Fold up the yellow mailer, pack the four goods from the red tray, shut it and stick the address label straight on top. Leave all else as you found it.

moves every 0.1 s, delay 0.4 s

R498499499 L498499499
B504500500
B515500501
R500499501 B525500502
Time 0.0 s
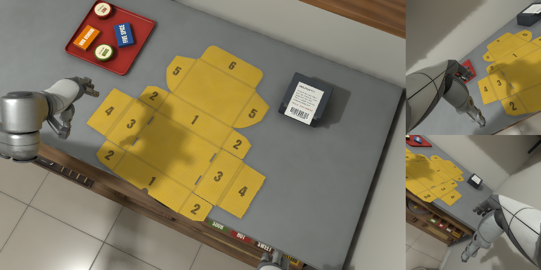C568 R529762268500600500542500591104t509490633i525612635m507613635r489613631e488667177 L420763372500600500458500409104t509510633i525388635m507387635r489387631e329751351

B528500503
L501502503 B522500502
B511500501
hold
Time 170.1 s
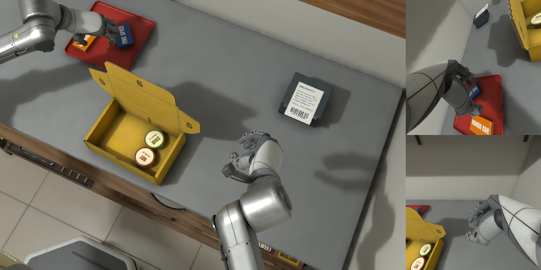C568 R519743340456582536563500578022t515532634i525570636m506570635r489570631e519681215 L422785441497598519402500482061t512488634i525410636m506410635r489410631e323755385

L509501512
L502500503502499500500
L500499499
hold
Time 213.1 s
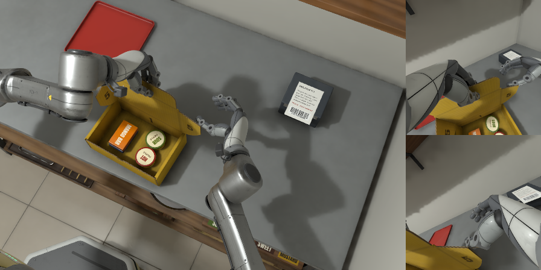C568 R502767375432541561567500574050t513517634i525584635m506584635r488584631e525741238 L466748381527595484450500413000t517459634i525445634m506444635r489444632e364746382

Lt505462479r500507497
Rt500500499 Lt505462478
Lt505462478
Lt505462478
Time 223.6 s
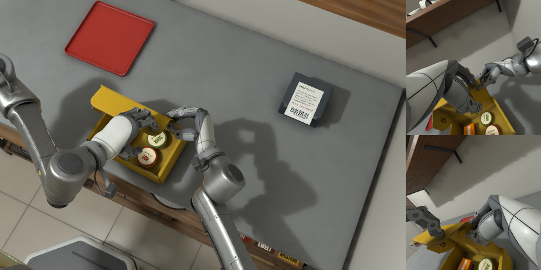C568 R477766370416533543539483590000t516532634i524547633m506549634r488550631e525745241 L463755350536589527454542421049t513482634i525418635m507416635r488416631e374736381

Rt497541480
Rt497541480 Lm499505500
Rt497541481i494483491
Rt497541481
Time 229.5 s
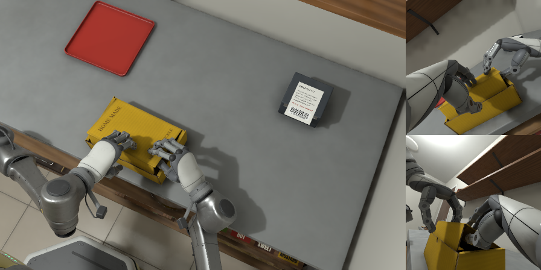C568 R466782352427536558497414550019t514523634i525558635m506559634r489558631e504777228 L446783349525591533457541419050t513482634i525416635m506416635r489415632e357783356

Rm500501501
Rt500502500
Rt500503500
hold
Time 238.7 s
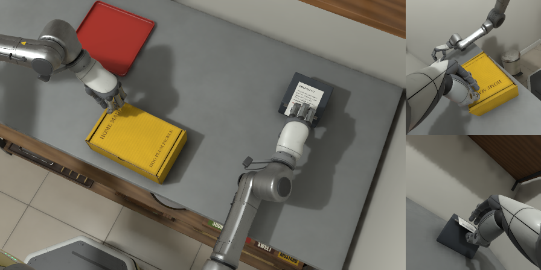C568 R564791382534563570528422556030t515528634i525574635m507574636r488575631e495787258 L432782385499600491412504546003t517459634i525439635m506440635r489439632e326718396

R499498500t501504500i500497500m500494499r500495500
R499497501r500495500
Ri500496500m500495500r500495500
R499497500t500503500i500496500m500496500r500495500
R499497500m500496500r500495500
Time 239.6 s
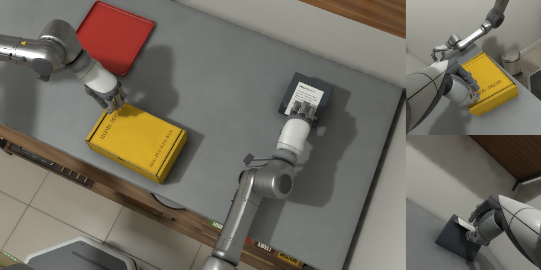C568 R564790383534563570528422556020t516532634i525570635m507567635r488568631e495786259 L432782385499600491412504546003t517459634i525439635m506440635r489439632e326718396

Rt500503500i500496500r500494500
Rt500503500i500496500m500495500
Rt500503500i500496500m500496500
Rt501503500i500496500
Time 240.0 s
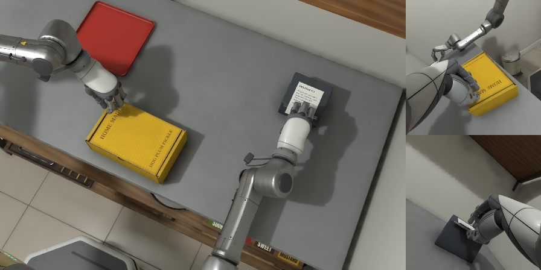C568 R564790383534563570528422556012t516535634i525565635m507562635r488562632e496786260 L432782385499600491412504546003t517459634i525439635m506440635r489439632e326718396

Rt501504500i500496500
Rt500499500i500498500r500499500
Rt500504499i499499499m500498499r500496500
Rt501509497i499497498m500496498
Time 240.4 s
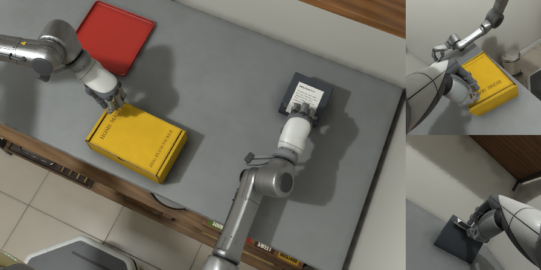C568 R564790383534563570528422556003t517539634i525560635m507556635r488556632e496785260 L432782385499600491412504546003t517459634i525439635m506440635r489439632e326718396

R498497500t501514495i499495497
R498492499t501512496m499495498r500496498
R497487497t501512496i499496499
R496483496t501511496m499494497
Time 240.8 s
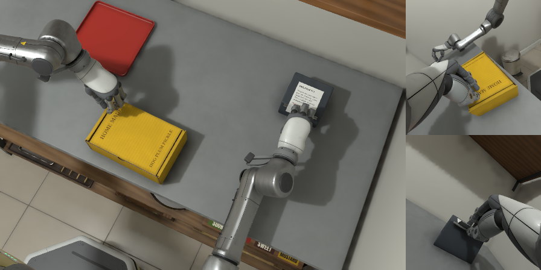C568 R564790383534563570528422556000t517539634i525557635m507555636r488554632e496785260 L432782385499600491412504546003t517459634i525439635m506440635r489439632e326718396

R496481495t500510496i499494498
R495479493t500510497
R494478490t500510497m500495498
R492476487t500510497e513489483
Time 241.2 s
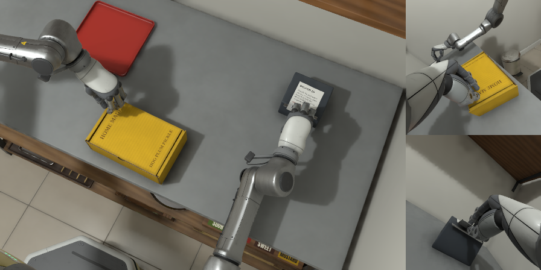C568 R564787383534563570528422556000t517543633i524556634m506554635r488551631e497785259 L433782385499600491412504546003t517459634i525439635m506440635r489439632e326718396

R491474485t500510497
R490472481t500511496
R486472479500499500500t500511496
R476477481500494500500t500511496
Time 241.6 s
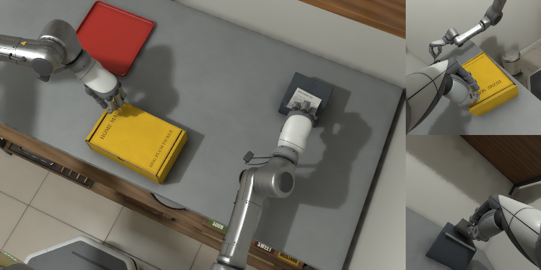C568 R563779380534563570528422556000t517543633i525555634m506554635r488550630e501782254 L432782385499600491412504546003t517459634i525439635m506440635r489439632e326718396

R465485486500488500500t500511496m500494497
R459492491501484500500t500511496i499494497
R458497496501483500500t500511496
R457499499501482501500t500511496
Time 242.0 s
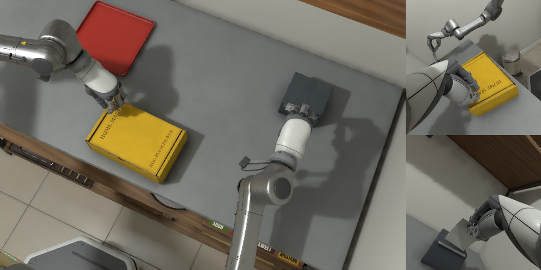C568 R559768372534563570528422556000t517543633i525555634m506554636r488550630e506776243 L432782385499600491412504546003t517459634i525439635m506440635r489439632e326718396

R457500499501481501500t500510496i498494498
R457500499501481500500t500510496
R456499499501481500500t500510497
R456499499501481501500t500511497
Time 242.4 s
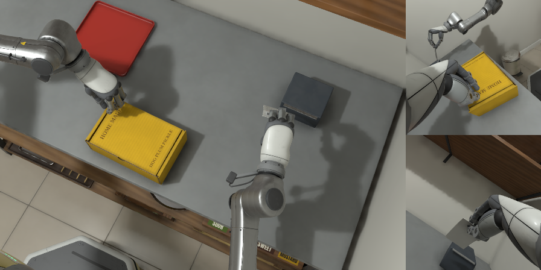C568 R542764368519562576516422560000t517543633i525555634m507554636r488550630e510769231 L432782385499600491412504546003t517459634i525439635m506440635r489439632e326718396

R457499499501481501500t500511497
R456499500501481500500t500511496
R457499500501481500500t500511496
R457499500501481501500t500511496
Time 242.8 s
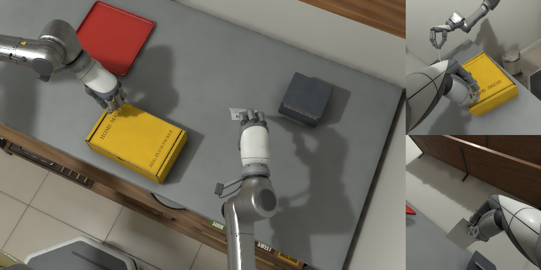C568 R523764368498561579499421561000t517542633i524555634m507554635r488550630e514762227 L432782385499600491412504546003t517459634i525439635m506440635r489439632e326718396

R457499500501481501500t499511496 L499500499
R457499500501481500500t499511496 L498506499
R456499500501481500500t499511496e508491524 L498512500
R456499501501481500500t499511496e506494527 L498514500
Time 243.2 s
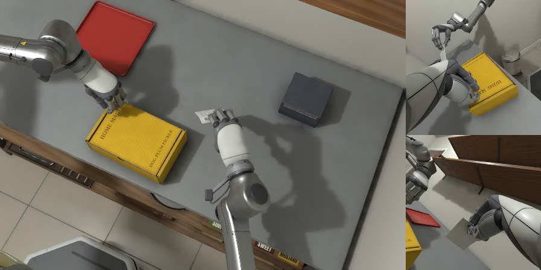C568 R503764368476560576483420558000t517542634i524555634m507554635r488550630e518755229 L432782385499600491412504546003t517459634i525439635m506440635r489439632e326718396

R456499501501480501500t499511496 L498513499
R456499501501481501500t499511496 L499511499
R456499501501481500500t499510496 L499510499
R460498501501482500500t499510496 L499506499
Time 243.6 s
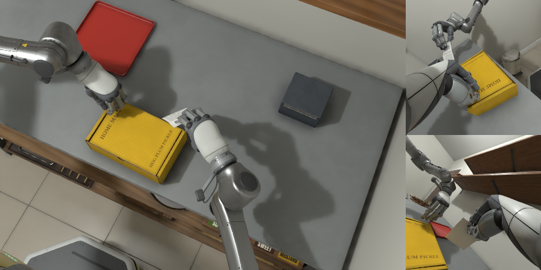C568 R484764367456559568469419550000t517542634i524555634m507554635r488550630e522750236 L432785385499600491412504547003t517459634i525439635m506440635r489439632e326720396

R465499501501485500500t499511496 Lt500501501
R473500502501489500500t499511496
R481499502500492500500t499511497 Lt500502501m500499501
R490499500500495500500t499511497
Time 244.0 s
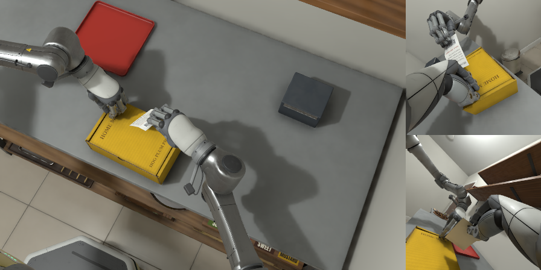C568 R465764367439558554457418539000t517542634i524555634m507554635r488550630e524748248 L432790385499600491412504546003t517459634i525439635m506440635r489439632e326723396

R496499500t499511496
Rt499511496 Lt499503501
Rt499510496
R499500500t499510496 Lt499503501
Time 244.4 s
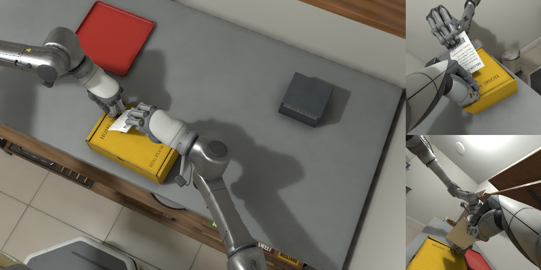C568 R453764367430557543451418530000t517542634i524555634m507554635r488550630e523748258 L432790385499600491412503546002t517458634i525439635m506440635r489439632e326723396

R497506501499500499500t499510496 Lt499504501
R494514502499500498500t499511496
R494517502498500497500t499511497 Lm501498501
R497518501497500495500t499511497
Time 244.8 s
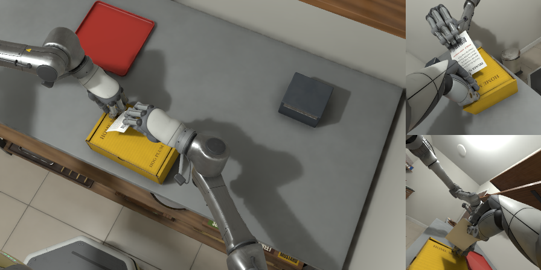C568 R452764366429557542451418529000t517542634i524555634m507554635r488550630e523748259 L432790385499600491412503546002t517458634i525439635m506440635r489439632e326723396

R502516499496500493500t498511497 Lt499505501
R506514497495500492500t498510496
R508513495495500491500t498510496 Lm500498501
R508512495495500492500t498510496
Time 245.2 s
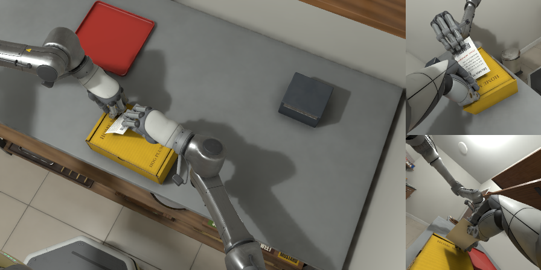C568 R450769367431560541449420530000t517542634i524555634m507554635r488550630e522750260 L432789385499600491411503546003t517458634i525439635m506440635r489439632e326723396

R509513495495500492500t498510496
R509513495496500493500t498510496 Lt499505501
R508513495496500494500t498510496 Lm499498501
R507510496497500495500t498511497
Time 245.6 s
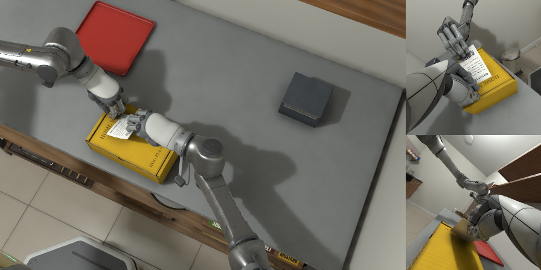C568 R453777366438569536440428535000t517542634i524555634m507554635r488550630e524745261 L432790385499600491411503546003t517459634i525439635m507440635r489439632e326723396

R504506497498500496500t498511497 L498504500
Rt498511497 Lm500498501
Rt498511496 Lt499504502
Rt498510496
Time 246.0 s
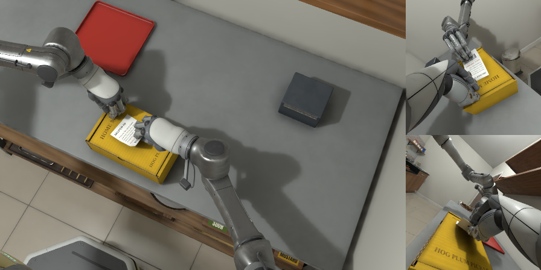C568 R457783364445578532433437540000t517542633i524555634m507553635r488550630e526740261 L432789385499600491412503546004t517460634i525439635m507440635r489439632e326723396

Rt498510496
Rt498510496 Lt499505501
Rt498510497
R498500500t498510497 Lt499506501m501499500
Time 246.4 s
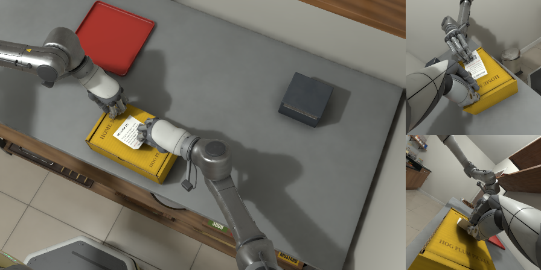C568 R459785363448580531431440541000t517542634i524555634m507554635r488550630e526738261 L432789385499600491412504546004t517460634i525439635m506439635r489439632e326723396

Rt498510497
Rt498511496
Rt498510496
Rt498510496
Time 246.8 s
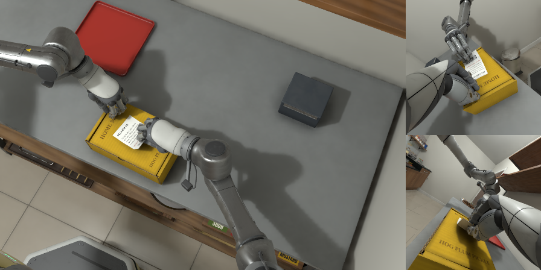C568 R458785363448580531431440541000t517542634i524555634m507553635r488550630e526738261 L432789385499600491411503546004t517459635i525439635m506439636r489439632e326723396

R499499501500499500500t498510497
R500499501500498500500t497510497 Lt499506501
R500500502500497500500t497510497 Lm499500500
R501500503500495500500t497510496
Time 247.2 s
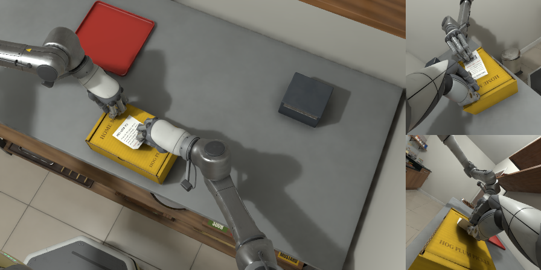C568 R458785363448580531431440541000t517542634i524555634m507553635r488550630e526738261 L432789385499600491411503546004t517459634i525439635m507438635r489439632e326723396

R501499503500494500500t497510496
R501499504500493500500t497510496 Lm500501500
R501499503500494500500t497510497i500494498
R500500502500496499500t497510497
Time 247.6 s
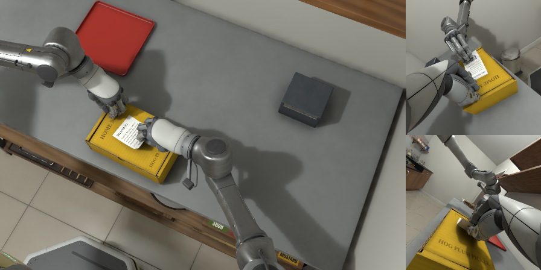C568 R458785363447580529430440539000t517542634i524555634m507553635r488550630e526738262 L432789385499600491411503546004t517460634i525439635m507438635r489439632e326723396

R499500502500497499500t497510497
R499499501t497511496i499496498
Rt497511496
Rt497511496
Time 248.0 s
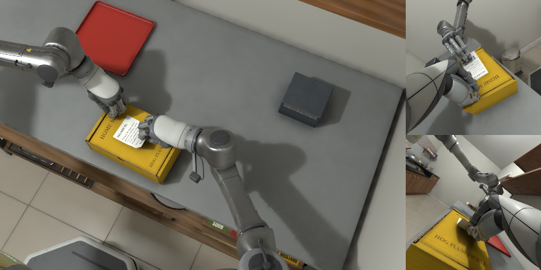C568 R459785365444579524427439532000t517542634i524555634m507553635r488550630e526738267 L432789385499600491412503546004t517460634i525439635m506439635r489439632e326723396

Rt497510497i499495498
Rt497510497 L499500498
Rt497510497 L500492496
Rt497510497 L506488487e507493501
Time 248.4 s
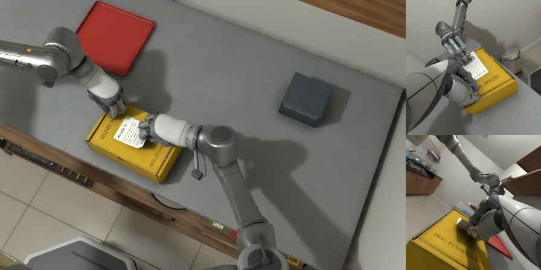C568 R459785365444580523426440530000t517542634i525555634m507553635r488550630e525737269 L432789385499600491412503546004t517460634i525439635m506439635r489439632e326723396

Rt497510496 L516490475t500498500e517492501
Rt497510496 L520496470500500500500t501496499
Rt497510496 L517500475t501495499
Rt497510497 L510505485
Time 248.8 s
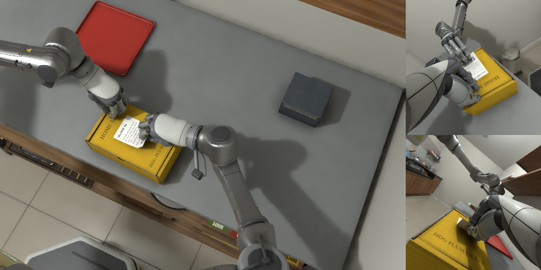C568 R460785365444580523426440530000t517542634i525555634m507553635r488550630e525737269 L433789385499600491411503546008t516464635i525439635m506439635r489439632e326722396

Rt497510497 L503509494
Rt497510497 L499512498
Rt497510497 L498512499
Rt497510496 L498510499
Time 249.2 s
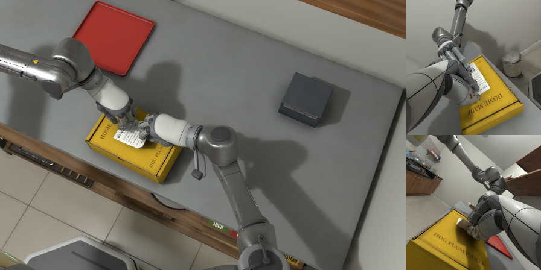C568 R460785365444580523426440530000t517542634i525555634m507553635r488550630e526738269 L440786374499600491411503546005t517461635i525439635m506439635r489439632e334720396

Rt497511496
Rt498511496i499495498m499494497
Rt498511496 Lm500498502
Rt498511496
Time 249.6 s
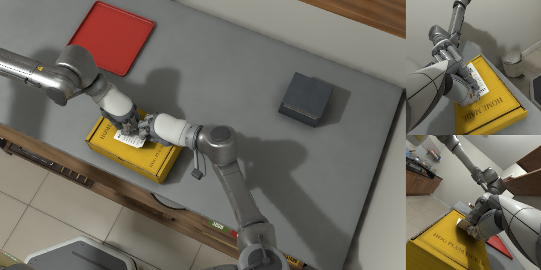C568 R459785365444580523426440530000t517542634i525554634m507554635r488550630e525738269 L442790373500600491411504546004t517460635i525439635m506440634r489439632e335723395

Rt499506499i499497499m500497499
Rt500501500i499500500m501500500 Lt500498500
Rt500499500i500501500m500501500r500501500
Lm501497503
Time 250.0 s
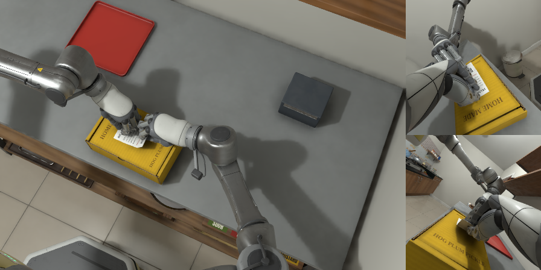C568 R459785365444580523426440530000t517542634i525554634m507554635r488550630e525738269 L442790373500600491411504546004t517461634i525439635m506440634r489439632e335723395

Rt500499500i501501500m500501500r500502500
Rt500499500i500502500m500502500r500502500 L498510500
Rt499495500i500506500m500505500r500506500 Lm500496503
Rt498490500i500510501m500512500r500509500 Lt500497499
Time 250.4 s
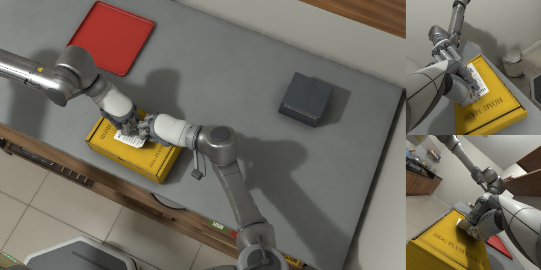C568 R459785365444580523426440530000t517541634i524555634m508554636r488550630e525738269 L442790373500600491411504546004t517460635i525439635m506440634r489439632e335723395

Rt498488499i500510501m500512500r500514501
Rt498489499i500507501m500509500 Lm500495503
Ri500504500m499509501r500509501
Rt499494500m499511502
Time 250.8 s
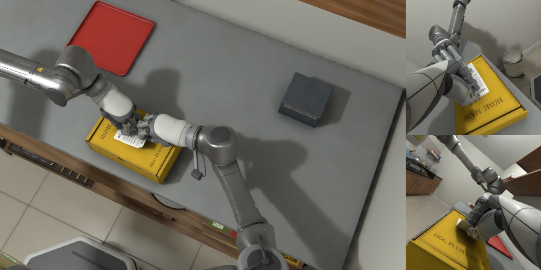C568 R459785365444580523426440530002t517538634i525557634m507557636r488553630e525738269 L442790373500600491411504546004t517460635i525439635m507441634r489439632e335723395

R500499500i500501500m499512503 Lm500494504
Rt499497501m499513504
R501499500t500498501m500514504
R501499500t500500501m500514504
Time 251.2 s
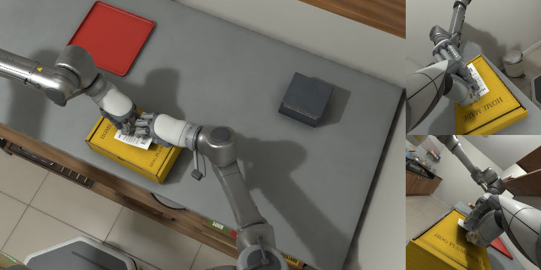C568 R459785365444580523426440530021t515528633i525568635m507562633r488567631e525738269 L442790373500600491411504546004t517460634i525439635m506440635r489439632e335723395

R500499500t501505500m500512503 Lt501497499m501493504
R500499500t501506500m500510503
R500499500t501506500 Lt501496499m501492504
R500499500m500507503
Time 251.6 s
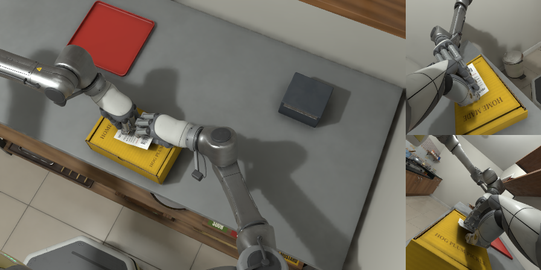C568 R460785365444580523426439530027t514525634i525569635m506566634r488569631e525738269 L442790373501600491411505546004t517460635i525439635m506441635r489439632e335724395

R500500499m500505502 Lm500491504
R501500499t500501500
R501500499m501502501 Lm500491505
R501499499m501500500
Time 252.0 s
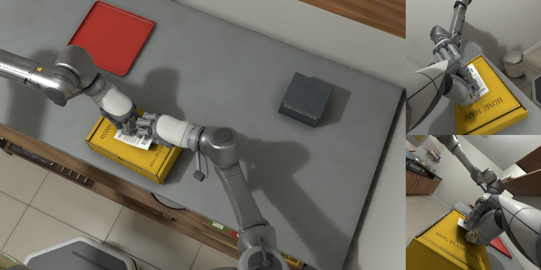C568 R461785364444580523426440530024t515530634i525569635m506572636r488569631e526738268 L442790373501600491411505546004t517460634i525439635m507441635r489439632e335723395

R502499499m501498499
R502500499m500495498
R503500498m499495498 Lm501490505
R504499497m499496499 Lt501496499
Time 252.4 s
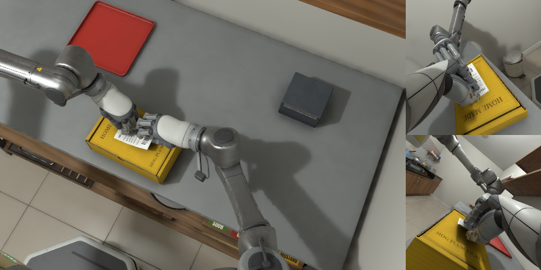C568 R461785364444580523426440530024t516532634i525569635m506575637r488569631e526737268 L442790373500600491411504546004t517460634i525439635m506440634r489439632e335723395

R506499497
R507499496 Lm500490506
R506499496 Lm500489506
hold
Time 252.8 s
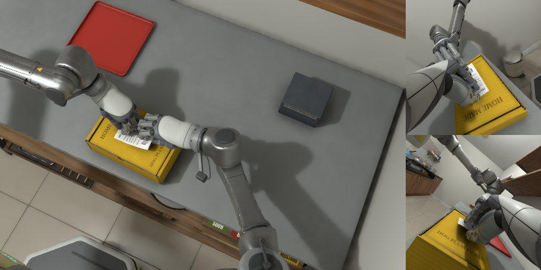C568 R462785363444580523426440530021t516532634i525569635m507571636r488569631e526737267 L442790373500600491411504546004t517460634i525439635m506440634r489439632e335723395

hold
hold
Lm501488506
hold
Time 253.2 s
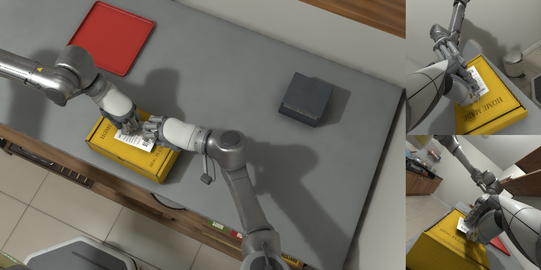C568 R465784362444580523426440530020t516532634i525569635m506569636r488569631e527736265 L442790373500600491411504546004t517460634i525439635m506440634r489439632e335723395

R500500500 Lt501495499
Lm501487507
hold
hold
